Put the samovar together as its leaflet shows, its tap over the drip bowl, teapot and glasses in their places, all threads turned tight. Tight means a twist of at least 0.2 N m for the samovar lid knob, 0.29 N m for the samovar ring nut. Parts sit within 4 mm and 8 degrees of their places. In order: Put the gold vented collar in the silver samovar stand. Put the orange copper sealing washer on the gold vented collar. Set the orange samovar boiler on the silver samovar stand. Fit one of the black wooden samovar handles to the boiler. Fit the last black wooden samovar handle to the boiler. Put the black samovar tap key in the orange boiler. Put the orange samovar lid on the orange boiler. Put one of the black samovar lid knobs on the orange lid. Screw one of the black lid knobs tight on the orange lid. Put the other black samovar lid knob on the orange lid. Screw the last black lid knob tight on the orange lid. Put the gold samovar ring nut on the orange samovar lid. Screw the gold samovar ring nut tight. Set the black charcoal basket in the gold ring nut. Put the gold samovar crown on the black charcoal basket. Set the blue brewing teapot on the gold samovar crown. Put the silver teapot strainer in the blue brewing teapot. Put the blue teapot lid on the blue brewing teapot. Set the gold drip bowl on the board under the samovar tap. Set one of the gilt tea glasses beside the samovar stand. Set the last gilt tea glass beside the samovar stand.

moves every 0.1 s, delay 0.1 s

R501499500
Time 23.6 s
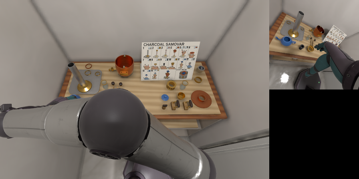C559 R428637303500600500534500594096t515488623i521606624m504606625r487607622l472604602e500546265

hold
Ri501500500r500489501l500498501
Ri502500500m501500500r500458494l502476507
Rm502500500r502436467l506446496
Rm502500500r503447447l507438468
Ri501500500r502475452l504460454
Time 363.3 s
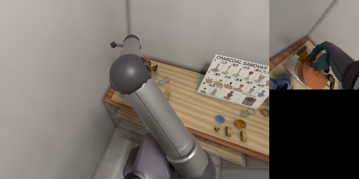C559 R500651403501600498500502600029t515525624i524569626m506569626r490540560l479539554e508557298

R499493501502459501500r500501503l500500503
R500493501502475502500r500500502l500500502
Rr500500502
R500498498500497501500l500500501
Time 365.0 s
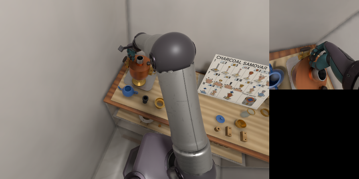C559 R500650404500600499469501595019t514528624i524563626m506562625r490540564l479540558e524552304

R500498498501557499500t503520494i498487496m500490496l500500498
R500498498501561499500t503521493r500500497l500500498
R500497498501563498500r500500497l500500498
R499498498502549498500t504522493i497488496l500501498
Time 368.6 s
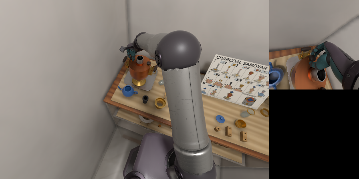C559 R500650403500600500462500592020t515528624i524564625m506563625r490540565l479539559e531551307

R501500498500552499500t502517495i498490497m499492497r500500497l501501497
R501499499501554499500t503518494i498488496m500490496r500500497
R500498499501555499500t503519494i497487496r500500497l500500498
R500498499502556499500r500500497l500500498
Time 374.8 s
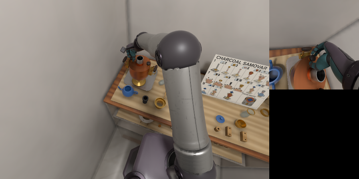C559 R499650403501600500451500587029t515525624i524569626m506569626r490540563l479539557e531552307

Rr500500502l500500502
Rr500500502
hold
Rt500504500i500494500m500494500
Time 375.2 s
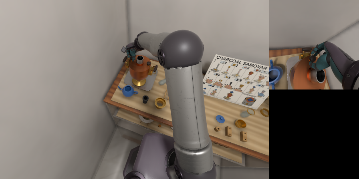C559 R499650404501600500450500586029t515525624i524569626m506569626r490540566l478539559e533552308

R501499498
R501499498500501500500t500504500i500494500m500494500
Rt500499500i500494500
R501499499500501500500t500503499i499498499
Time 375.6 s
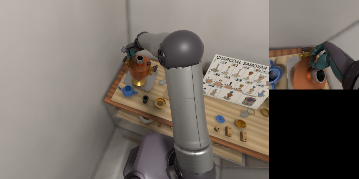C559 R499650404500600500450500587022t515527625i524564626m506564626r490540566l478539559e533552308

R501499499500501500500t501511497i499495498m500494497r500500498l500500499
R501500498500507500500t502520495i498492497m499491496r500500497l501500497
R501501498500523500500t501516496i499493498m499492496
R501501498500539500500t501516496i499493498r500500497
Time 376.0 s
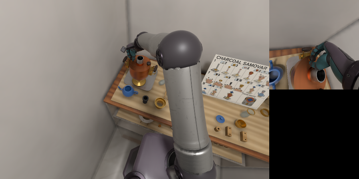C559 R499650403500600500454500589020t515528624i524563625m506563626r490540564l479539558e532552307

R501501498500549500500i499492498m500492497r500500497l501501497
R501500498501554499500t501518494i498490497m500491496e402542465
R501499498501556499500t502520494i498489497m500489496r500500497
R500498498502554499500r500500497l500500498
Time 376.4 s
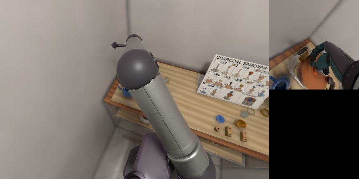C559 R500651404499600499507501600019t515529624i524563625m506563625r491540561l479540554e508557299

R500498498502538499500l500500498
Ri498489496r499501498l500500498
R501499498500507499500
R501499498500502499500
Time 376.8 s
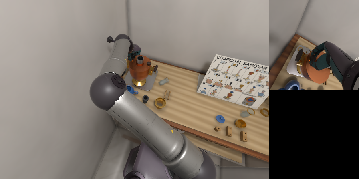C559 R500650403500600501546500589019t515529624i524562625m506563626r490540558l479540552e490572292

Rr500501499l500501499
hold
Rt502519494i498490497m500490496
Rt501509498i499495499m500495498
R501498498500499500500t500499500i500501500m500501500r500499501l500499501
R501499499500488500500t500498500i500502500m500502500
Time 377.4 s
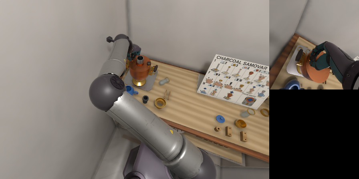C559 R500650403500600501547499588019t515529624i525563626m506563626r490541557l479541551e489573292

R501500499499470500500t500496500i500504500m500504500
R501500499499455501500t500496500
R501499499500447501500
R500498499501445501500t500499500i500502500m500502500r500500502l501500502
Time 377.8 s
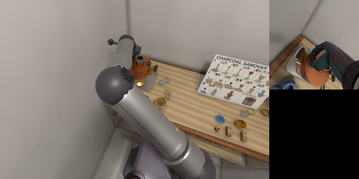C559 R500651403500600499523501597026t515525624i525567626m506567626r490540558l478540552e497564295

R499496499501445500500t500501500i499502500l501499504e593470534
R499494500502452501500t500501500r500501505l500499503e581485530
R499493500502468501500r500500504e553494519
Rr500499503l500500502
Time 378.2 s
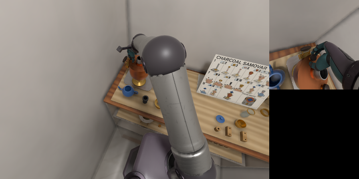C559 R500651403502600499462502593029t515525624i524569626m506569626r490540561l479539555e526552305

Rr500499503
hold
Rl500500502
Rt500503500i500495499m500495499r500501501l500500502
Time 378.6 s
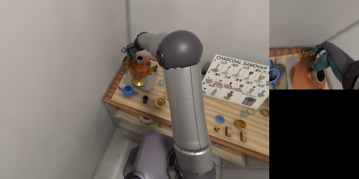C559 R500650403501600500450500587029t515525624i524569626m506569626r490540565l479539557e532552308

Rt500504500i500494499m500494499
Rt500504500i500494500
R500499499500501500500t500499500i500496500m500495500
Rt500503500i499500500m500499500
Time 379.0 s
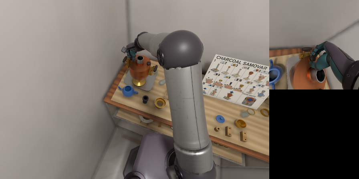C559 R500650403501600500450500587023t515527624i524564625m506564625r490540566l478539559e533552308

R501499499500501500500t501512497i499497498m500496498r500500498l501500499
R501499498500502500500t502521494i499494497m500493496r500500497l501500497
R501500498500515500500t502522493i499491497m500491496
R501500498500533500500i499490497m500490496r500500497
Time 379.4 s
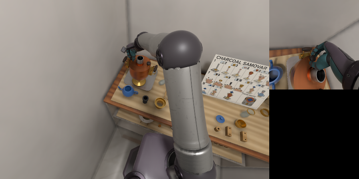C559 R500650403501600500451500587020t515528624i524564625m506563625r490540564l479539558e532552307

R501500498500547500500r500500497l501501498
R501500498500553500500l501501498
R501499498501555500500r500500497l500501498
R500499498501556499500
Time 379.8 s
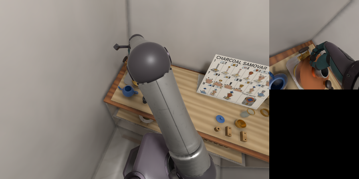C559 R500651404500600499493501600019t515529624i524563625m507563625r491540561l479540555e511556299

R500498498502545499500t503520494m499490496r499500497l500500498
R500498498502527498500
R500498498r500501498l500501498
hold
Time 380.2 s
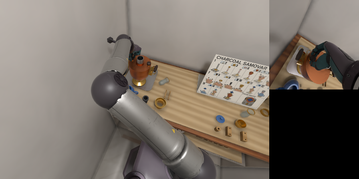C559 R500651403500600500544500590019t514529624i524563625m506563625r490540558l479540553e490572292

R501498499500501500500
Rr499501499l500501499
Rt502513496i498494498m500493497r500501499
Rt501503500i500499500m500498500r500500501l500499500
R501498499500494500500t500499500i500502500m500502500r500499501l500499501e502497500
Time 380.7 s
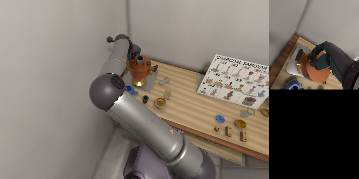C559 R500651403500600501547499588019t515529624i524564625m506564625r490542556l478542551e489573292

R501499499499477500500t500497500i501504500m500504500
R501500499499460500500i500503500
R501500498499450500500
R501499498500446500500t500499500m500501500
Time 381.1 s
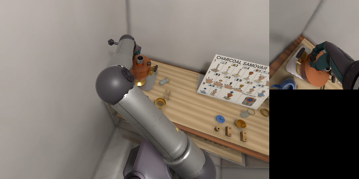C559 R500651404500600499521501598026t514526624i525567625m506567625r490541557l478541552e495567294

R499498498501445501500m500501500r500500502l500500502
R499496499502447501500i499501500r500501504l500500503
R499493500502462502500r500500505l501499503
R499493500502479501500
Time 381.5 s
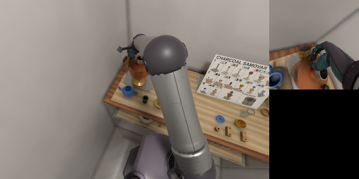C559 R500652403501600499461501592027t514526624i524568625m506568625r490541560l478541554e523553304

Rl500500502
Rt501499500r500500502l500500502
R501499499500499501500r500500502
Rr500500502l500500502
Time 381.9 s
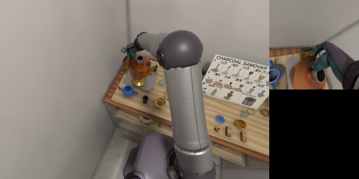C559 R499650403501600501450500587028t515525624i524568625m506568625r490541563l478540557e533552308

Rr500500502
hold
Rt500504500i500496500m500495500l501499502
R501499499500501500500l501499501
Rt500504500m500495500
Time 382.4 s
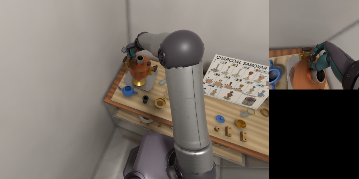C559 R500650404500600500450500586028t515525624i524568625m506568625r490541566l478540559e533552308

Rt500499500i500496500m500495500
R500499498500501500500m500500499
Ri500498500m500501500
R501500498500510500500t500510498m500497498r500500499
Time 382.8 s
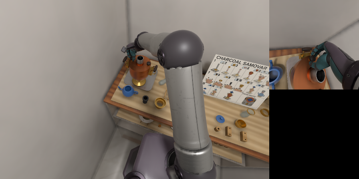C559 R500650404500600500451500587023t515525624i524564625m506563626r490541566l479539559e533552308

R501501498500527500500t501517496i499495498m500492497r500500497l500500497
R501501497500543500500t501513497i499495498m500493498l501500497
R500500498500552500500t501513497i499493498m499493498r500500497e402530465
R500499498501555499500t502515496i498491497m499491497r500500497l501501498
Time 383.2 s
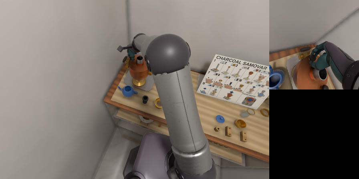C559 R500651403500600499473501596020t515529624i524564625m507564625r490541563l479539557e521553303

R500498498501557499500t502517495i498490497m499490496l500500498
R500497498502549498500t503519494i498489497m500489496r500500497l500500498
R500497498502532498500m500490496r500500497l500500498
Rl500501498
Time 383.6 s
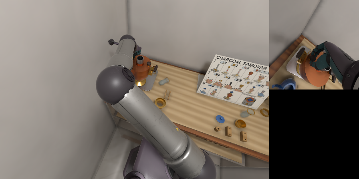C559 R500651403499600499535501594019t515529624i524564625m506563625r490540561l479540555e493569293

Rr500501497l500501498
R500498499500502500500
hold
Rr499501499l500501499
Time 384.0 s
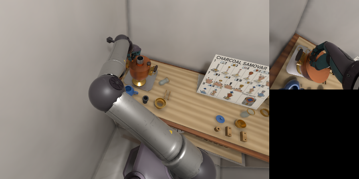C559 R500651403501600500547499588019t515529624i524564625m506563625r490541557l479541552e488574292

hold
Rt502515496i499492498m500492497
R500498498500499500500t501506499i499497499m500497499r501500500
R501498498500497500500t500499500i500501500m500501500l500499501
R501498499500482500500t500497500i500503500m500503500
